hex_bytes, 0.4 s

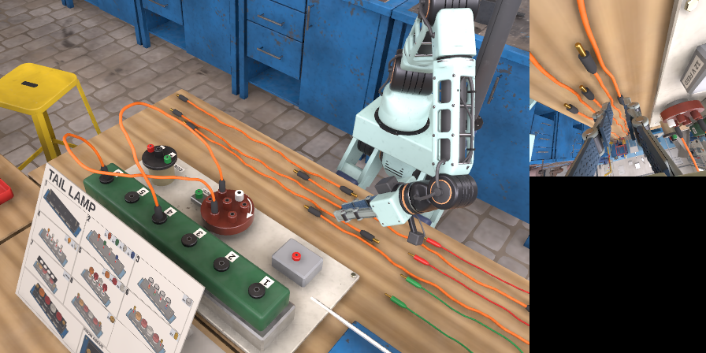R 206 840 792, -54 70 46, -66 -1 -75, 21. Base. Camera 905, 2 68 73, 100 -2 0

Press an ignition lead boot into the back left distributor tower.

8127F38238068057DAD92800800800
